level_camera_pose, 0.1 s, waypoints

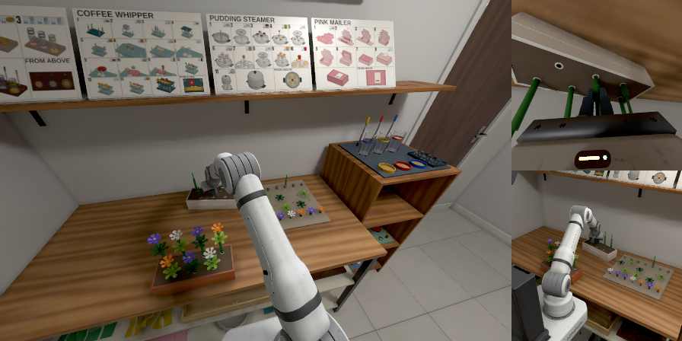R -253 651 744, -26 87 42, -85 0 -52, 10. Base. Camera 765, 0 56 83, 100 0 0
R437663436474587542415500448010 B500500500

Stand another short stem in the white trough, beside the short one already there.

R437666436475587543414500448000
